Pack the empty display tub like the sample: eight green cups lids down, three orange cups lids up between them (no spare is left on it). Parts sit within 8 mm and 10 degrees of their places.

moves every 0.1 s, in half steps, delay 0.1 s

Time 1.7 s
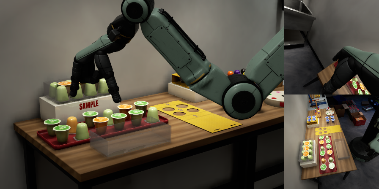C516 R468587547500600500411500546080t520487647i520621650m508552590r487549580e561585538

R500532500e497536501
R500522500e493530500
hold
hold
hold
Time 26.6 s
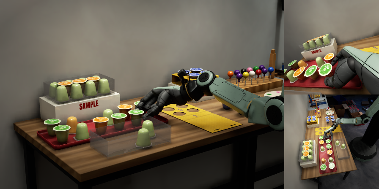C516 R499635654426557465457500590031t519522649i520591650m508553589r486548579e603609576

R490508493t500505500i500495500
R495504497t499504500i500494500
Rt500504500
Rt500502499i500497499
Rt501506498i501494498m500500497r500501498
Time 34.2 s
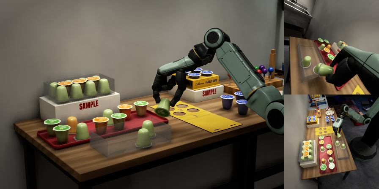C516 R518616631482598501404482522016t519532648i520581650m508553577r486550569e603610572

R448494462552484487500
R448496462552484487500
R446496463554484489500
R447498464554484489500
R450502463551484489500
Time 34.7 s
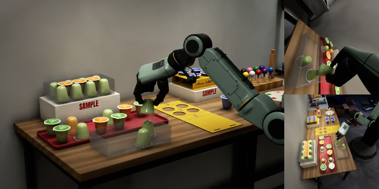C516 R503614623490587548401489499017t519532648i520581650m508554576r486551567e599612560

R452510464547486491500
R454518468540488491500
R472526481525492495500
R490528493511496498500
R500518500
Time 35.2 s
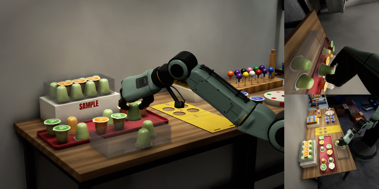C516 R493617617490566575401500486017t520532648i520581650m508554576r486551567e599614551

R502506501
hold
hold
R501510498497500501500
R503524499
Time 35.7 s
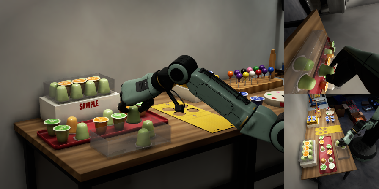C516 R493619617489565575401500486017t520532648i520581650m508554576r486551567e600614550

R502540501496500502500
R500548500
R500546500
R499540502498500499500t501507499i501493499
R498530503t500502500i500498500
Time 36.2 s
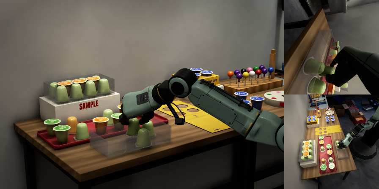C516 R493631617489567573401499486017t520532648i520581650m508554576r486551567e603615549

R498518503t500499500i500501500
R499510502
R500504500t500499500i500501500
Rt500499500i500501500
Rt500499500i500501500
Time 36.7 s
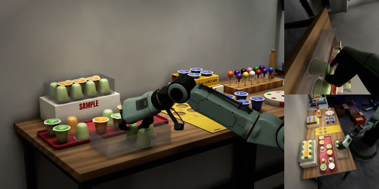C516 R492634617489567573401499486020t519530648i520583650m508554576r486551567e604615549

Rt500499500
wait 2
R499494497
R498484492
R491470484t500499500m500499503r500499503
R478462480502496501500t500498500i499501500m500498508r500499506
R450468478503492499500t500494500i499505500m500498509r500499506
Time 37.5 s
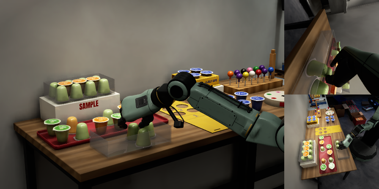C516 R492631615489567573401499486021t519529648i520584650m508554576r486551568e603615549

R421480477501488498500t501492500i500508500m500498506r500499507
R405486479502484501500t500493500m500499504r500499506
R403490479502482501500m500500503r500499505
R403490479502482501500m500501504r500499503
R404490480502482501500
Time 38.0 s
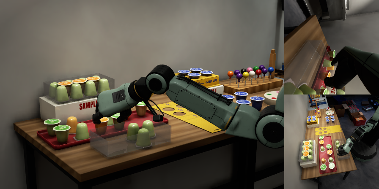C516 R470625609481566573403500474032t519521648i520592650m508551587r486549578e588610552

R405492479502482501500
R406494481502482501500
R416502484502486501500
R434514486501490503500
R465524491499492502500
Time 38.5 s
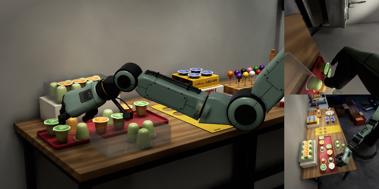C516 R444624604470564570408501461033t519520648i520592650m508552589r486548579e569598555

R489526498
R499518502
hold
hold
hold
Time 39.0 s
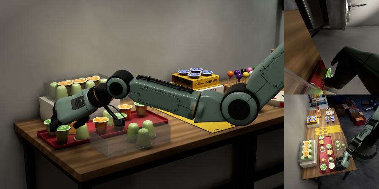C516 R439628603468565569409500457033t519520648i520592650m508552589r486548579e566596556

R496510509
R490520522
R487526530
R487526530t500502500i500499500
R490520522t500505500i500495500
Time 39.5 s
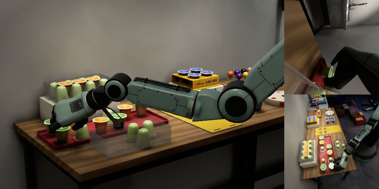C516 R437632607468565569409500457033t519520648i520592650m508552589r486548579e564594558

R494516515t500505500
R496508509t500504500i500495500
R499504504t500504500i500495500
R499502502i500495500
Rt500503500i500499500
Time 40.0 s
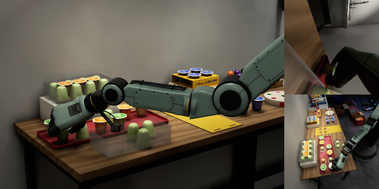C516 R435636611467565569410500457024t519526648i520586650m508552589r486548579e562591560

Rt500502500i500498500
Rt501506499i501494499m500500498r500500498
R500498500t501509498i501489498m500500496r500500496
R500490500i501490498
R500474500t500510498i501489498m500500496r500500496
R503446499498500499500m500500496r500500497
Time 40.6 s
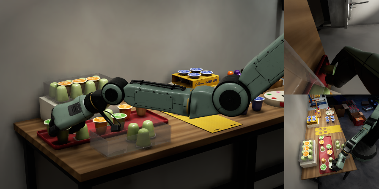C516 R435635611467565569410500457021t520528648i520584650m508552586r486548576e561591560

R511426502492502497500m500500496r500501497
R540428516483502493500m500500496r500501497
R571442527475504490500
R593462535469506488500m500500496r500501497
R599478536466506489500
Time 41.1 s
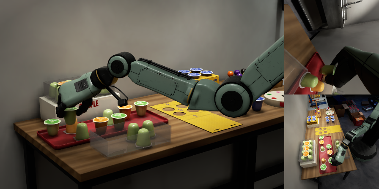C516 R444619613471573562409499459021t520528648i520583650m508552580r486549571e565593563

R600490538465506488500
R601496540463506487500m500501498r500501498
R602500539464504485500
R602502539464504485500
R602500539463506487500
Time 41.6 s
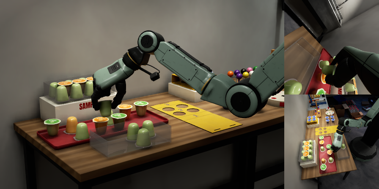C516 R472617622482592535407496464021t519528648i520583650m508553576r486551568e575597574

R602500539463506487500
R602502539464506485500
R601504540464506485500
R601504540464504485500
R602502539463504487500
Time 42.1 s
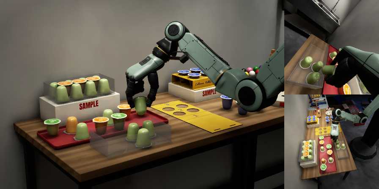C516 R501618631495600503405496470021t519528648i520583650m508553576r486551568e584596586

R602504539463506487500
R602510539464506485500
R593530535466504486500
R574552529467504487500
R545564519477504491500
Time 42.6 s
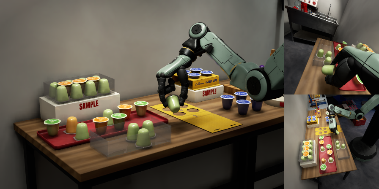C516 R528621640506595470403498475021t519528648i520583650m508553576r486551568e594593598

R517564507487502494500
R503552499
R498536499
R500524500500500500500
R502516501
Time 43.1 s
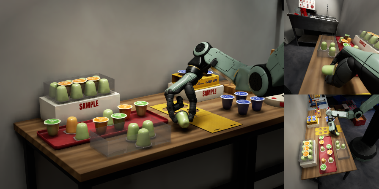C516 R535636642510590458403500477021t519528648i520583650m508553576r486551568e596591601

R499510502
R498506499t501507499i501492499m500501500r500501500
R500504500t500502500i500497500m500501500r500501500
Rt500499500i500501500m500499500r500499500
R500500500m500499500r500499500
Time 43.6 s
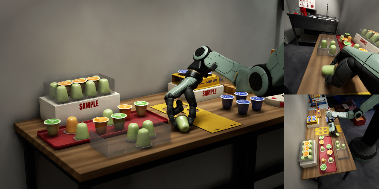C516 R535639642510590458403500477022t519527648i520584650m508554576r486552568e596591601

Rt500499500
Ri500501500
Rt500497500i500503500
Rt500494500i500507500m500500504r500499503
Rt500495500m500500507r500499506
Rt500498500i500503500m500499510r500499506
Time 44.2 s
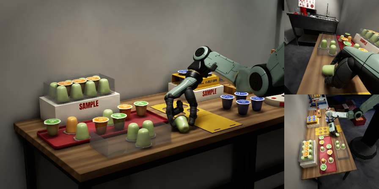C516 R535639642510590458403500477030t519522649i520590650m508553578r486550569e596591601

Rm500499508r500499507
Rm500500506r500499506
Rr500499505
R501496498509500501500
R501492496517500504500m499500501
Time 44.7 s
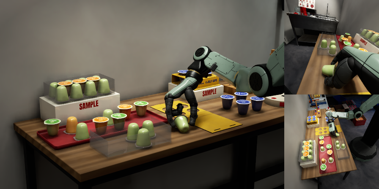C516 R535639642510591459403500477032t519521648i520591650m508552588r486548579e596591601

R501490491524500507500
R501486491532500507500
R504488488536500508500
R504492483540500508500
R504498481546500510500
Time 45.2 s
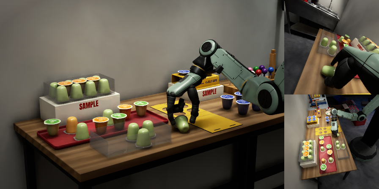C516 R535636641503599487403500477032t519521648i520591650m507552589r486548579e601601589

R503502478548498511500
R504508476550498512500
R506514477551500514500
R506516477554500513500
R505518479554500513500
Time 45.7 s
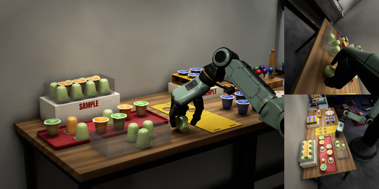C516 R536638637491593535403500477032t519521648i520591650m507552589r486548579e611614565

R504516483554500513500
R502514489554500513500i500498499
R501512491550498512500t501504500i500495499
R502510494544498511500i500495500
R502508497533500508500t500505500
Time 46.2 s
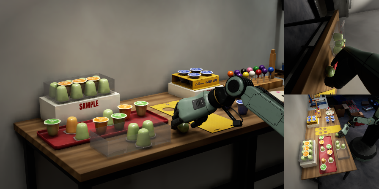C516 R536640635482564575403500476028t519523649i520589650m507552589r486548579e627619540

R501506496523500506500t500504500i500497500
R499504497512500504500i500495500
Rt500504500i500495500
Rt500504500i500496500
Rt500504500i500495500
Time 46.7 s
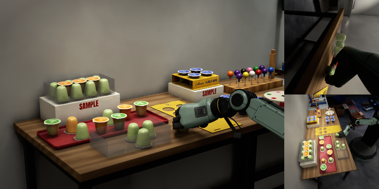C516 R536640635480551583403500476020t520528649i520583650m507552589r486548579e633619533

Rt500504500i500495500
Rt500501499i500497499
Rt500505499i500494498m500500498r500501498
R500492500t500509498i501491498m501500496r500500496
R500480500t501510498
R499454502491502499500t501511498i501491498m500500496r500500497
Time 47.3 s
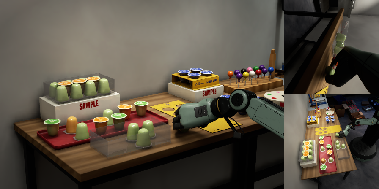C516 R536640635480552583403500476017t520530648i520580650m508552587r486549577e632619533

R499428502478504500500m500500496r500500497
R485420497466506501500i501490498m500500496r500500497
R467428487454508500500m500500496r500501497
R453442477447510500500m500500496r500501497
R442454468442510499500
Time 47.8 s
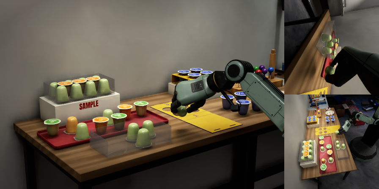C516 R533623633483570569402494481016t520531648i520580650m508552581r486549572e623619544

R433466463441510498500m500501497r500501497
R430474461441510498500
R430480461440510500500
R430486461441512501500m500501499r500502498
R430490461441512501500
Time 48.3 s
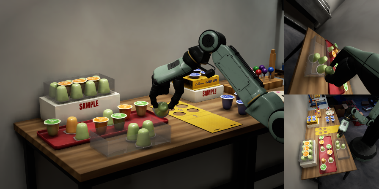C516 R515616621488597522401489496017t520531648i520580650m508553577r486550569e602612564

R430492461441510501500
R430494461441510501500
R430496461441510501500
R430498461440510502500
R430500461442512504500
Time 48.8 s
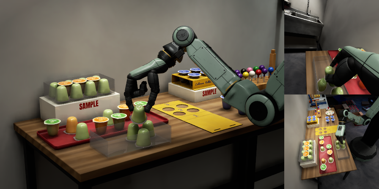C516 R495614607489594468401493512017t520531648i520580650m508554576r486552567e588603575

R432506461447512503500
R435514460457508502500
R451522469472506502500
R476530486487504501500
R495528497496504502500
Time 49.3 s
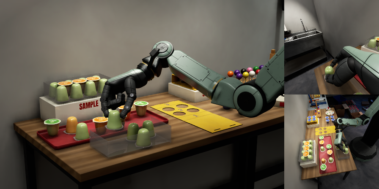C516 R478615595485571431402500521017t520531648i520580650m508554576r486552567e581598578

hold
hold
hold
hold
R497512501501502498500
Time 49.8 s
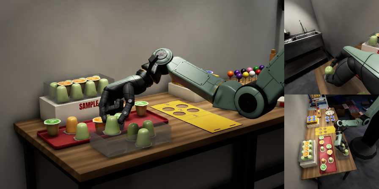C516 R477619595484570430403500523017t520531648i520580650m508554576r486552567e581599577

R497526501501504498500
R498540499501504498500
R500548500501504498500
R499546497
R499538494t500507498i501492498
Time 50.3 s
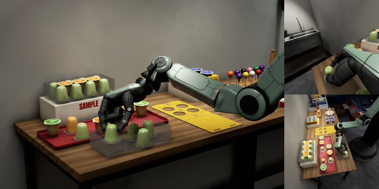C516 R476627595483571431403501525017t520531648i520580650m508554576r486552567e583600576

R499528494500500500500t500502500i500497500
R499520497t500499500i500501500
R501510498
R500504500i500501500
R500502500t501499500i500501500
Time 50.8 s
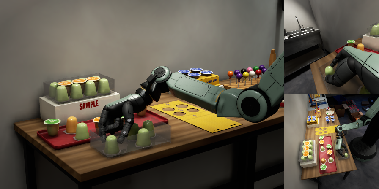C516 R476634594483570431403501525020t519529649i520582650m508554576r486552567e583601575

Rt500497500i499503500
hold
Rt500498500i500503500m500500501r500499501
R500498500t501500500i500501500m500499506r500498506
R501492503t500501500m500500507r500497508
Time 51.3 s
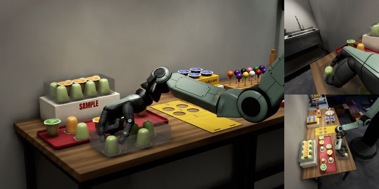C516 R476635594483571431403501526024t520527649i520585650m508554577r486552568e583601575

R501482506m500500507r500497508
R497462515504506498500m500501505r500499506
R491446528511510495500t500499500i500501499m500500503r500500504
R467452548517518492500t500496500i500503499m499500503r500500503
R444468568524526490500i500503500
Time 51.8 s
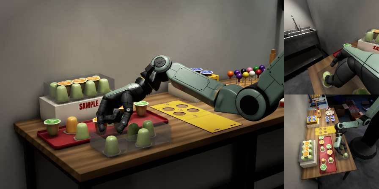C516 R474626599481575437405502531024t520527649i520586650m508554586r486549578e582600575

R431484576528528488500m500500502
R426492575528528488500m500499502
R434494568526524491500
R444496556522520493500
R460498540512512496500m500500501
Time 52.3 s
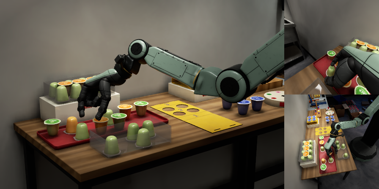C516 R456623620477589461416501554028t520524649i520589650m508553589r486548579e568588581

R477500523506506499500
R490502510
hold
hold
hold
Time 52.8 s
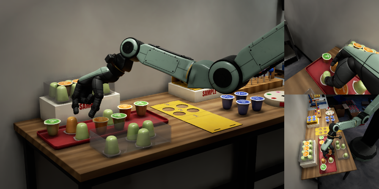C516 R451622625476591465418500557028t520524649i520589650m508553589r486548579e563582583

R498516499
R495532497
R496540495
R497540493t500501500i500497500
R499534494t500505500i500494500
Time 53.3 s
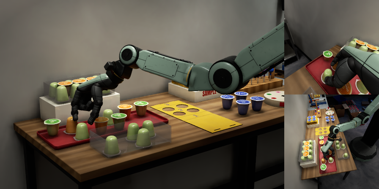C516 R451629624476591465418500557028t520524649i520589650m508553589r486548579e563582582

R499524497
R498514499t500504500i500494500
R498508499t500504500i501494500
Ri501494500
Rt499500500i500498499
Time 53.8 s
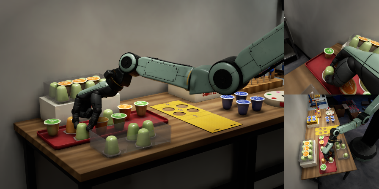C516 R450634623476591465418500557019t520529649i520581651m508553589r486548579e563582582

Rt500504499i500495498m500500499r500500499
Rt501508498i501491497m500500496r500500496
R500498500t501510498i501490498
R500490500m500500496r500500496
R500476500500498500500m500500496r500500497
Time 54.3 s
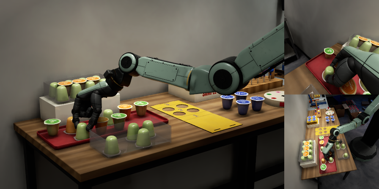C516 R450634623476591465418500557017t520530648i520579650m508553586r486548576e563583581

R500452500500492500500t501510498m500500496r500500497
R506430499500486500500m500500496r500501497
R529428486500476500500
R555442470500466500500m500500496r500501497
R574466456500462500500
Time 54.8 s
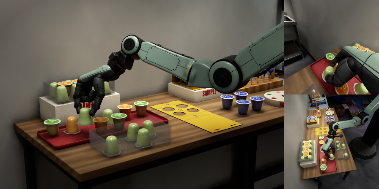C516 R455619621481591463411500545017t520530648i520579650m508553580r486549572e563582583

R583488450498462499500m500500497r500501497
R586504450497462498500m500501497
R584508451497462498500
R578510454498466499500r500502499
R567508459498474499500
